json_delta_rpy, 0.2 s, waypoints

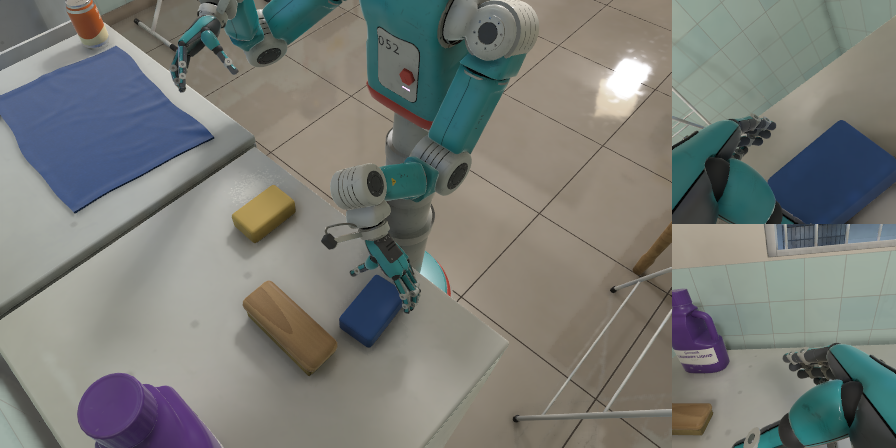R 376 -117 262, 31 79 -53, 94 -34 4, 63, tips 10 -8 81, 14 69 82, 3 70 83, -8 70 80, -19 69 68. L 379 231 59, 32 6 -95, 10 -99 -3, 63, tips 9 19 76, 14 -80 76, 3 -80 77, -8 -81 74, -18 -76 62. Camera 671 448 729, -41 -43 -81, -70 71 -2

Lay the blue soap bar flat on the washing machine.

{"right": {"position": {"x": 0.0, "y": 0.2, "z": 0.0}}, "left": {"position": {"x": 7.9, "y": 1.1, "z": -22.6}, "rotation": {"roll": 0.0, "pitch": 0.1, "yaw": 0.5}, "thumb": {"thumb_x": 0.0, "thumb_y": -2.0, "thumb_z": 1.0}, "index": {"index_x": 0.0, "index_y": 4.0, "index_z": 3.0}, "middle": {"middle_x": 0.0, "middle_y": 5.0, "middle_z": 3.0}, "ring": {"ring_x": 0.0, "ring_y": 6.0, "ring_z": 3.0}, "little": {"little_x": 0.0, "little_y": 3.0, "little_z": 2.0}}}
